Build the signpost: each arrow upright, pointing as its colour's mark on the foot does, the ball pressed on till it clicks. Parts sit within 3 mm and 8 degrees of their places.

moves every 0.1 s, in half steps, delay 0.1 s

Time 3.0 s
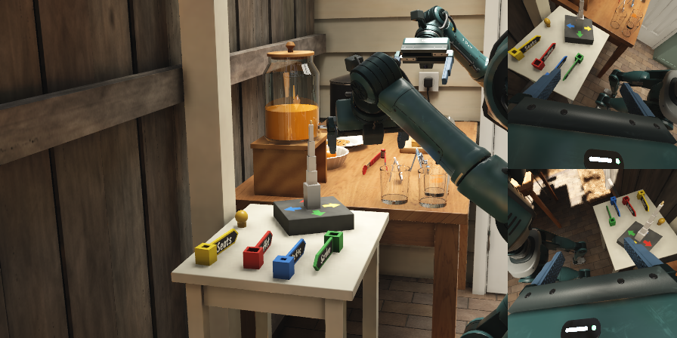C514 R595553652466561429409499542110e669569704 L546568544506564577600495496110e591578464

hold
B499502496
B497507485
B494514471
B492521457
B489527444
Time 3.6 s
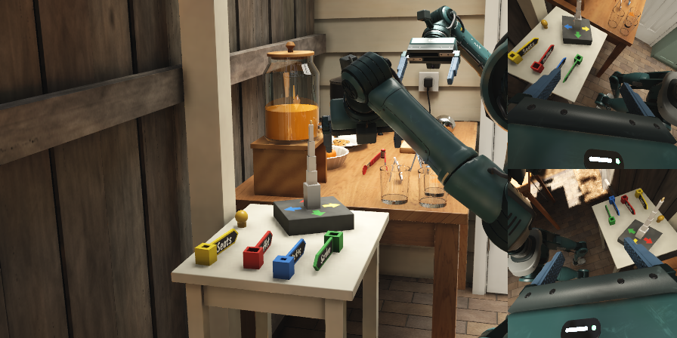C514 R601553651461561431413499549110e678569697 L543568547512564576599495488110e582578463

B488531435
B487534429
B487535426
B487535427
B487533430
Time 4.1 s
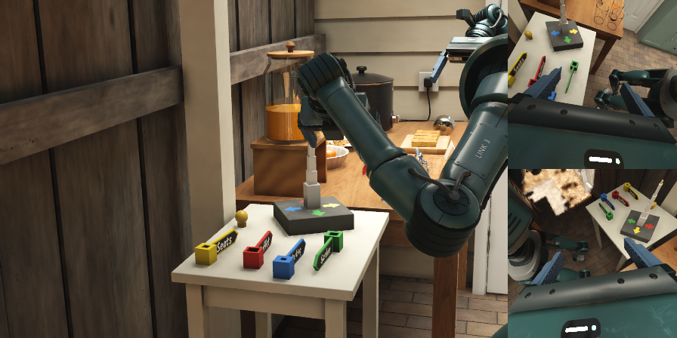C514 R620553643444561444428499570110e706569667 L537568557532564570593495463110e553578466

B488530438
B490525447
B493519459
B495512473
B498506487
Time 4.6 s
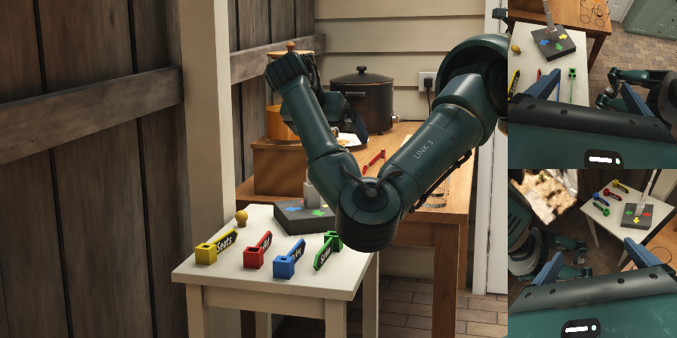C514 R631553634435561455442499581110e721569643 L534568564544564563585495447110e534578473

hold
hold
hold
hold
hold
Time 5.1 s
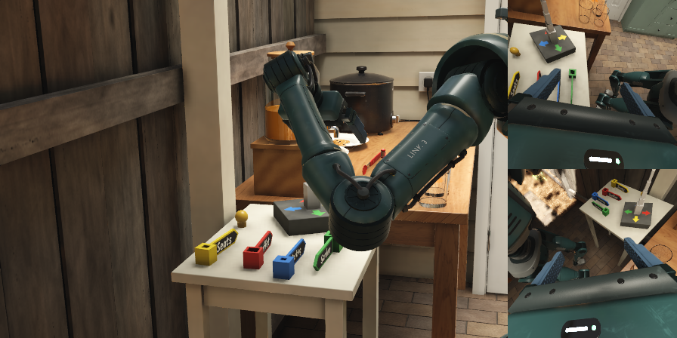C514 R631553634435561455442499582110e721569642 L534568565544564563584495446110e533578473

L488510498500498502460
L476522499498496502460
L456538496495492503460
L440554496495490505460
L428564494493488507467
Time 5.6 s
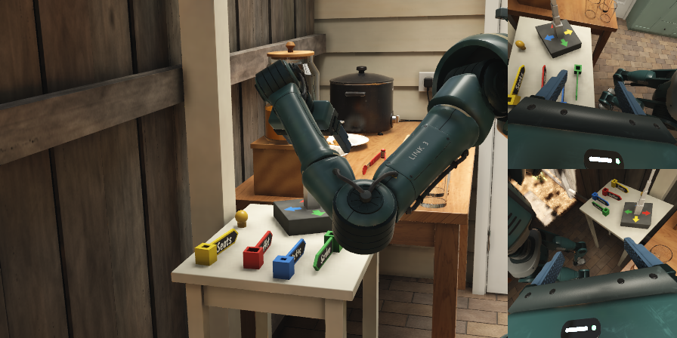C514 R631553634435561455442499582110e721569642 L526576564539566564587496451079e535579473

L422570493493486507500
L421570491493486507500
L421572491491486507500
L420572493491486507500
L422570495493486507500
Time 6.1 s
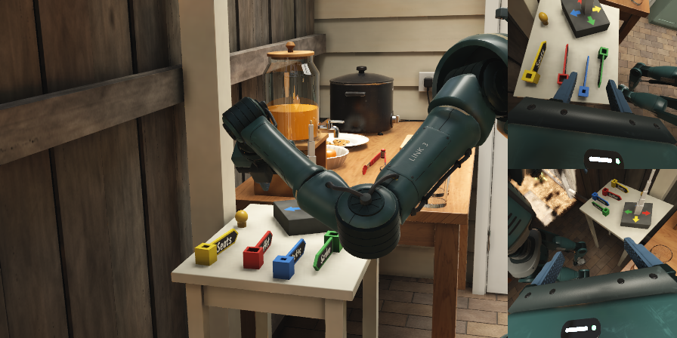C514 R631553634435561455442499582110e721569642 L505595562528573563592498462055e535580473

L429574502493486507500
L440576510493488505500
L459574520494490503500
L480562527495494503500
L494546525
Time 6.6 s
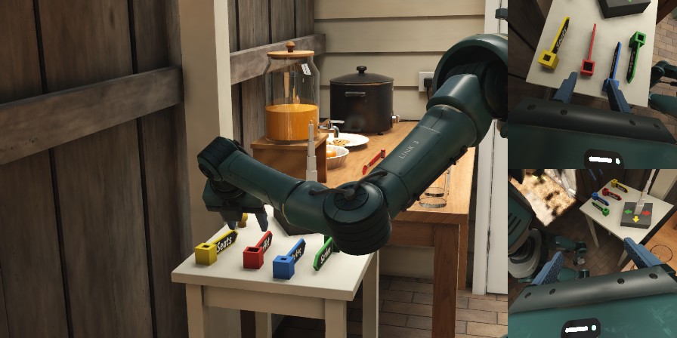C514 R631553634435561455442499582110e721569642 L491614566519577561596499471055e532581477

L501530520
L503512510
hold
L500500500
hold
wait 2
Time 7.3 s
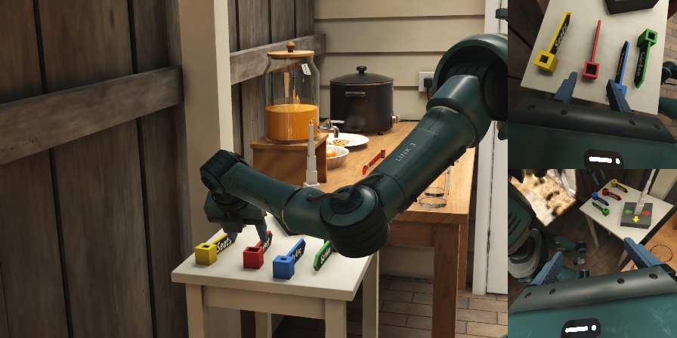C514 R631553634435561455442499582110e721569642 L491618569518577561596500471055e532582479

L501510504
L503522510502498500500
L503536519
L507544525
L506546529
L508542529
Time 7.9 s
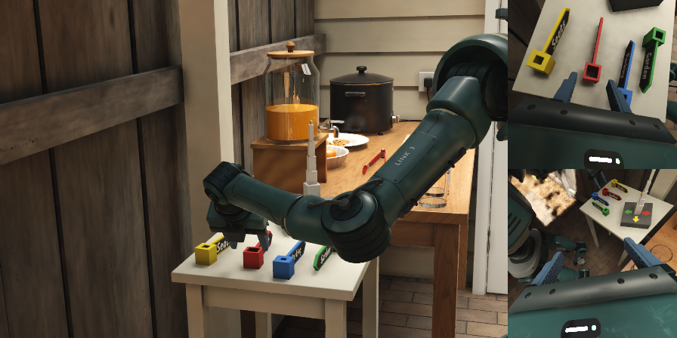C514 R631553634435561455442499582110e721569642 L492627573518577561596500472055e533587483

L507532523
L506522515
L501510508
hold
L500500500
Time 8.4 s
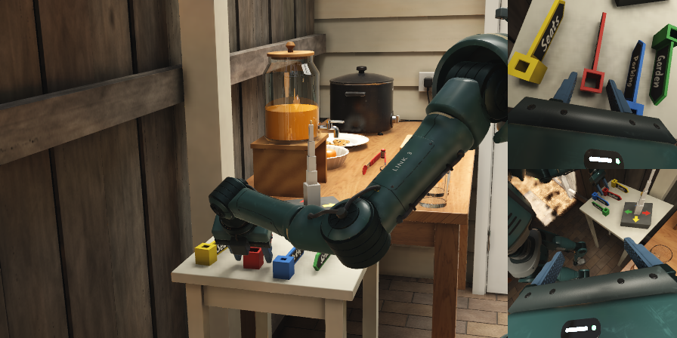C514 R631553634435561455442499582110e721569642 L493633578518577561596500472055e533589486

hold
L500500500500498500460
L500500500500500500460
L500500500500500500460
L500500500500500500460
L500500500500500500465
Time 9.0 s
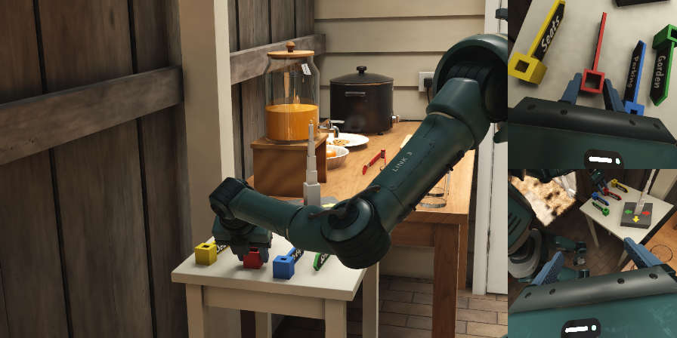C514 R631553634435561455442499582110e721569642 L494633578517577561596500472034e533589486

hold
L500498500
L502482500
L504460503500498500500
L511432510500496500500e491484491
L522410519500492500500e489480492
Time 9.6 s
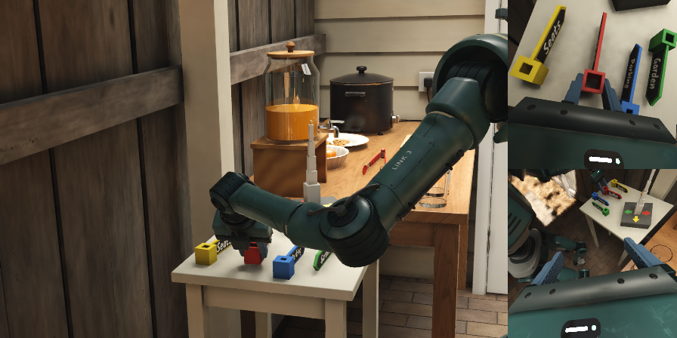C514 R631553634435561455442499582110e721569642 L494627578517577561596500473033e532587485

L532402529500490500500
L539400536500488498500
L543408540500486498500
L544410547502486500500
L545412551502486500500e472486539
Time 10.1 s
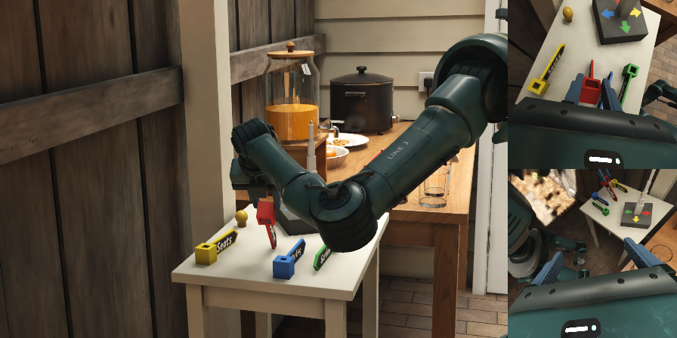C514 R631553634435561455442499582110e721569642 L504602587510577563599500484033e526580486

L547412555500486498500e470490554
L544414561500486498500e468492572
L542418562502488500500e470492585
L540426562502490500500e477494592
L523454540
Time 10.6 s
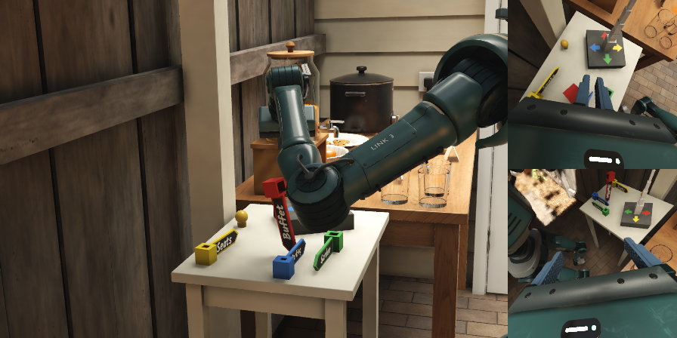C514 R631553634435561455442499582110e721569642 L515579602502577564600501496003e519578506

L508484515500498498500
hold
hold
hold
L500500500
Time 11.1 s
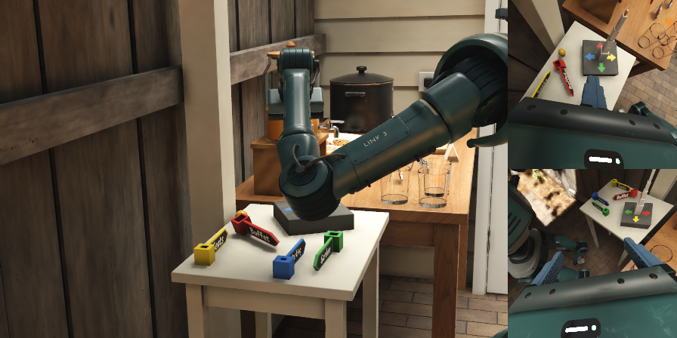C514 R631553634435561455442499582110e721569642 L518575605501577564600500498000e518578509

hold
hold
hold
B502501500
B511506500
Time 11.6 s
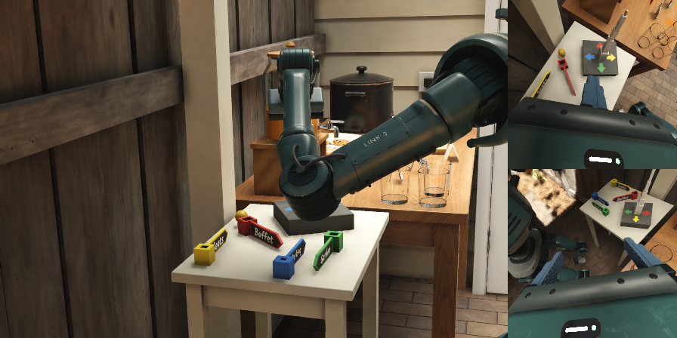C514 R631553634435561455442499582110e721569642 L518575605501577564600500498000e518578509

B523512500
B532516500
B530514500
B518508500
hold
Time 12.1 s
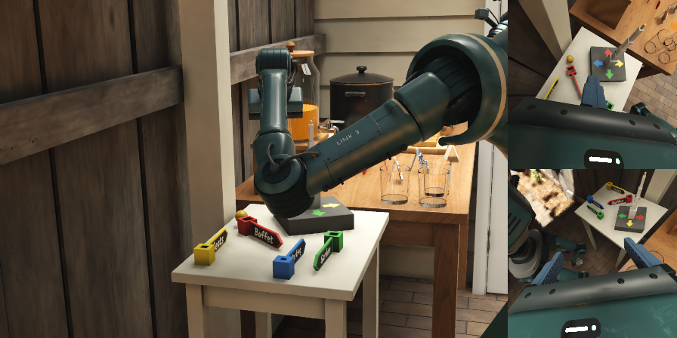C514 R619553641435561455442499582110e708569649 L505576612502577564600500498000e506578516

hold
hold
hold
hold
hold
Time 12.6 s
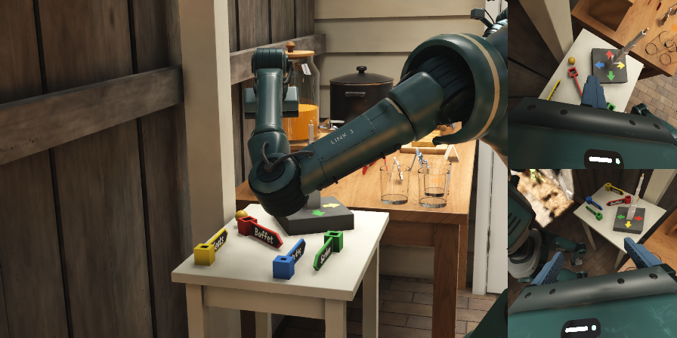C514 R619553641435561455442499582110e709569649 L505575612502577564600500498000e506578516

L496510501498508500540
L489522505494516501540
L483536508492524501540
L479544509490532501540
L475548509488536502538
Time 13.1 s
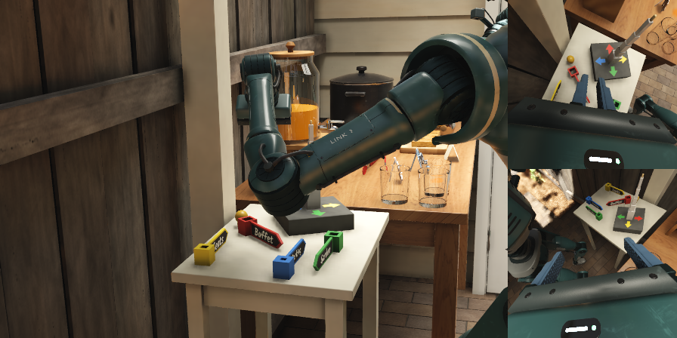C514 R619553641435561455442499582110e709569649 L502582614512580558598500481026e506578518

L473550508487536504500
L473550508489536505500
L475552509489536505500
L473552508489538507500
L473550508489538509500
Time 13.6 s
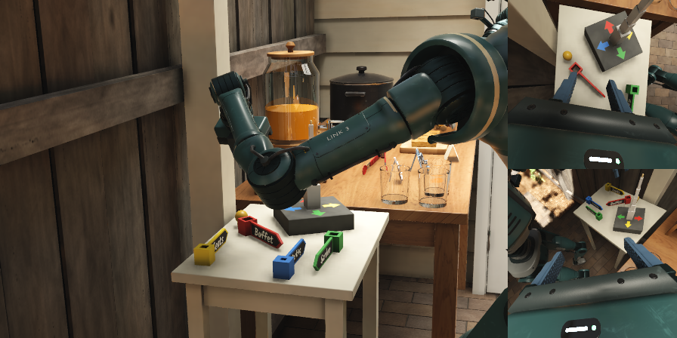C514 R619553641435561455442499582110e709569649 L495596616526587543586499449055e506577527

L470550510491536509500
L470552510491536509500
L468556510491538509500
L470558514493538509500
L471562518495532509500
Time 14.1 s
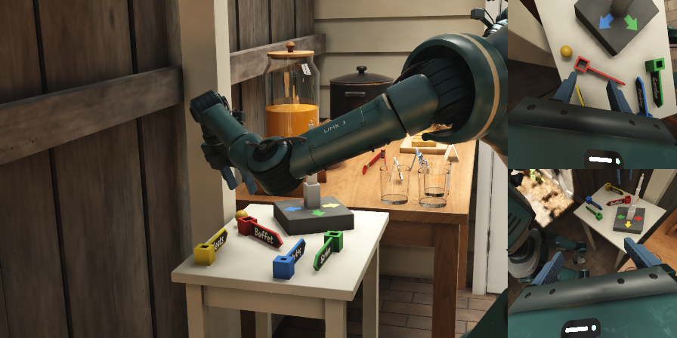C514 R619553641435561455443499582110e709569649 L487610619531592525564499423055e506574540

L475562521497526508500
L481552520497518506500
L490536515500510502500
L495518507500506502500
hold
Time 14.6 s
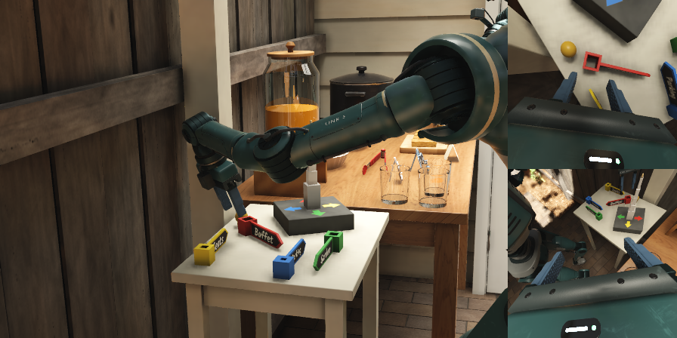C514 R619553641435561455442499582110e709569649 L482621623531593518551500414055e509573551

L500500502500500500500
hold
hold
hold
L503512505500498500500
L507528507
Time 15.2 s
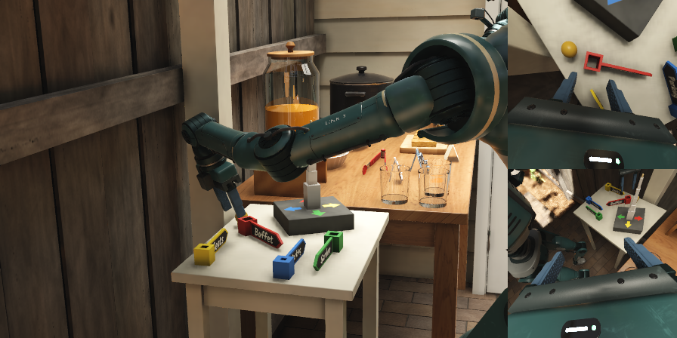C514 R619553641435561455442499582110e709569649 L482621623531593518551500414055e509573552

L513542510500498500500
L515546510
L513540510
L509530505
L506516503
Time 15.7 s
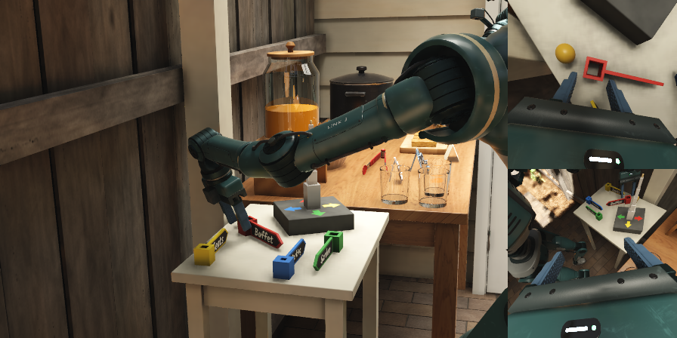C514 R619553641435561455442499582110e709569649 L485632626531593519552500415055e512576554

hold
hold
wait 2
L498500500500500500460
L498500500500500500460
L500500500500500500460
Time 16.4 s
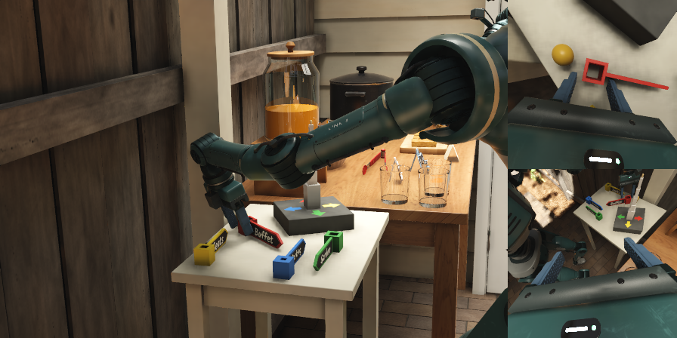C514 R619553641435561455442499582110e709569649 L486633626530593519553500415048e512576554

L502500500500500500460
L500500500500500500465
hold
L500490500
L502474500500498500500
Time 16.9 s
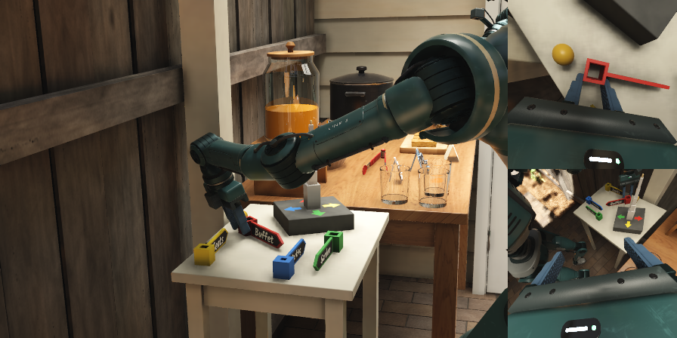C514 R619553641435561455442499582110e709569649 L486633626530593519552500415033e512576553

L508448497500490500500e491504475
L519424495500480500500
L529414492500470500500
L536420491500466500500
L540430491500464498500
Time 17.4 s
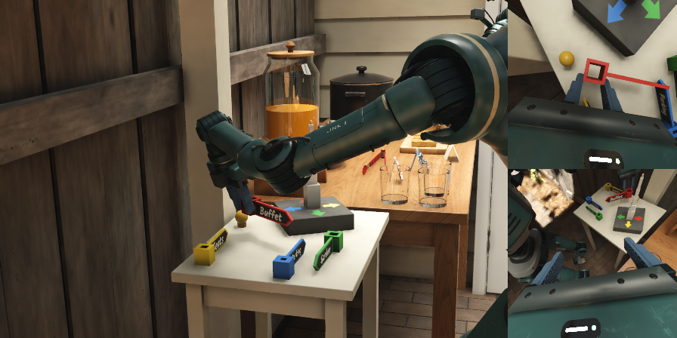C514 R619553641435561455442499582110e709569649 L491616625526594524566501425033e509577543

L539434493500462498500
L539440493498462498500
L539444495498462498500e500506486
L539450495500462498500
L539450497500462500500
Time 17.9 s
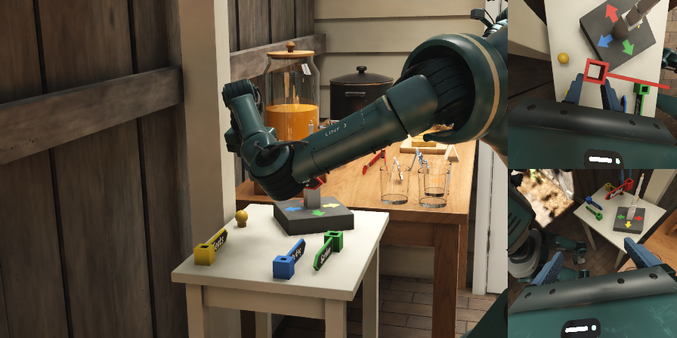C514 R619553641435561455442499582110e709569649 L501600623517593532588500452033e508578537

L539450497500462500500
L538452499500462500500
L540454502500462498500e493482507
L540454502498462498500e485464508
L540456504498462500500e481454509
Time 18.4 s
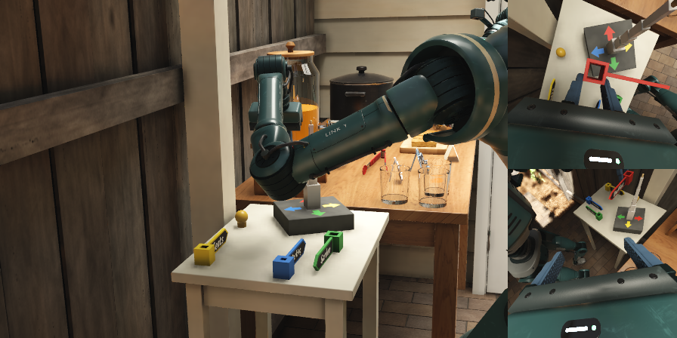C514 R619553641435561455442499582110e709569649 L512587623505593536599500485033e506574538

L540458506500462500500e482450514
L539458508500462498500e487452520
L539458508500462498500e490448527
L539462512500462498500e492446529
L538464513500462498500e497444536
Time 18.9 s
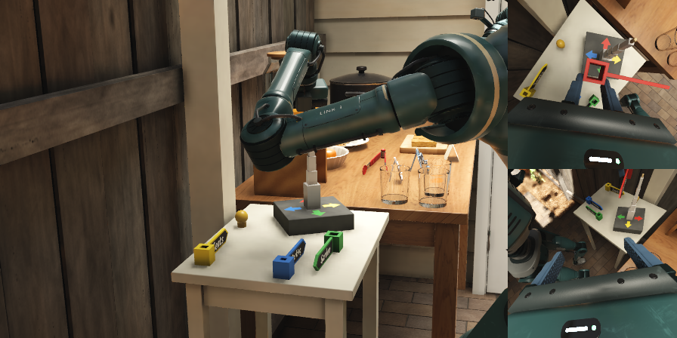C514 R619553641435561455442499582110e709569649 L522576624492593535598501520033e502560544

L536466515500462498500e501444538
L532470515498464500500e503442537
L530474516498464500500e508440542
L527478520500462500500e511440538
Re502494498 L525482520500462500500e515442536
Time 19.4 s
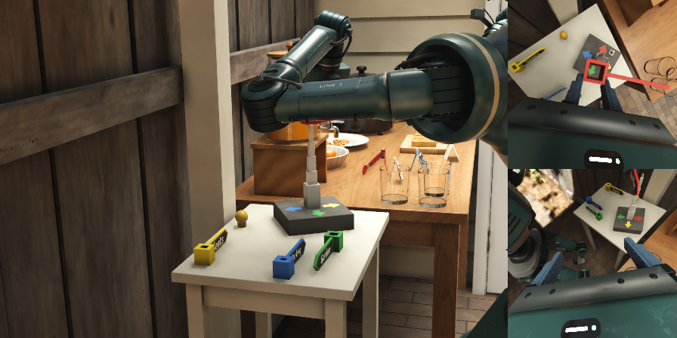C514 R619553641435561455442499582110e709569649 L531568628481593530585501553033e504545555

L524482519500462500500e517440535
L523488521500462498500e521446535
L521488523500464498500e524440532
L519492521500464500500e528442532
L515494520500462500500e530446530
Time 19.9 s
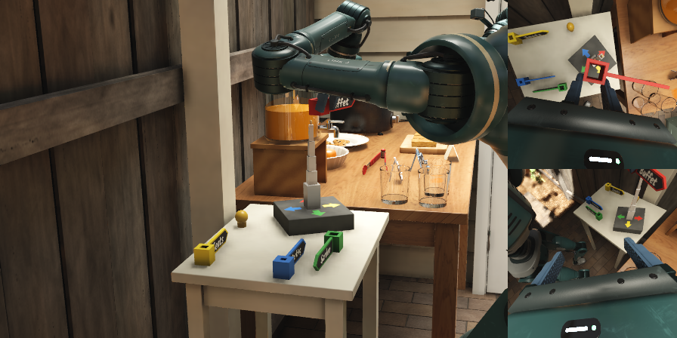C514 R619553641435561455442499582110e709568649 L537564634472593522562500579033e510529564

L515496522500462500500e532458533
L515498522500462500500e536460533
L513500522500462500500e536464531
L511500522500464500500e536476533
L509504521500464500500e536478531
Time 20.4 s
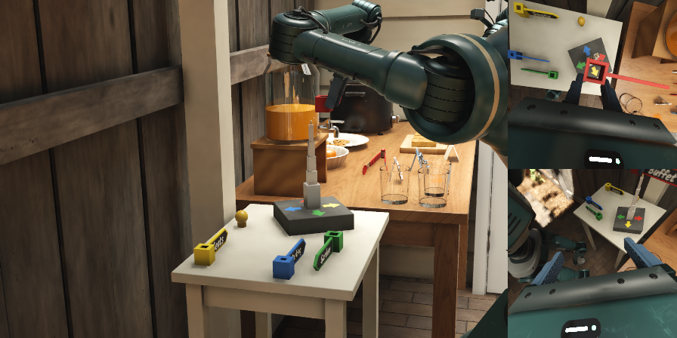C514 R619553641435561455442499582110e709568649 L540563640466593511530500595033e519519572

L509506523500462500500e538482532
L509504523500462500500
L507506521500466500500
L506508517500470500500
L506508515500474500500e529492520
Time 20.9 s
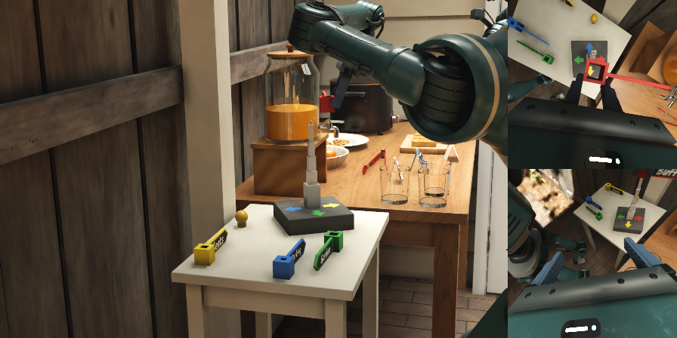C514 R619553641435561455442499582110e709568649 L543565645464593499497500600033e528518580

L504506513500478500500e528486516
L503504510500482500500
L501502506500488500500
hold
L500500500
